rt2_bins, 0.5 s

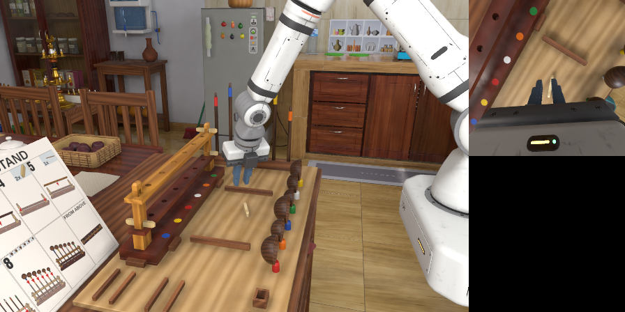R 555 -162 100, 17 -27 -95, -86 -51 -1, 18. Base. Camera 393 785 542, 17 -92 -36, -98 -18 -1

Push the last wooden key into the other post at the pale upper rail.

0 110 162 105 124 127 86 214 128 128 128
